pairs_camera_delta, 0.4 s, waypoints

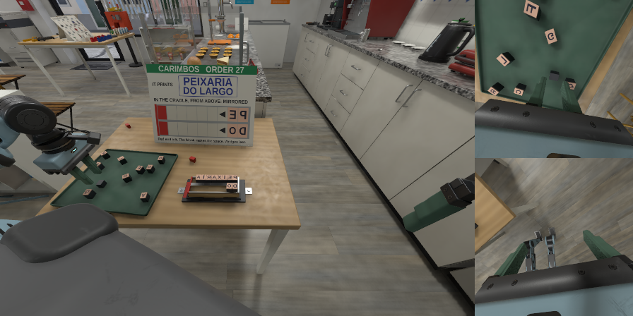R 308 109 209, 0 71 71, 91 29 -29, 110. L -446 54 485, 0 70 71, -2 71 -70, 30. Base. Camera 440, 0 -70 -71

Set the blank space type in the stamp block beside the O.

R: position x=+0 y=+0 z=+0 | L: position x=+0 y=+21 z=+21 | base forward=+0 left=+0 turn_left=+0.0
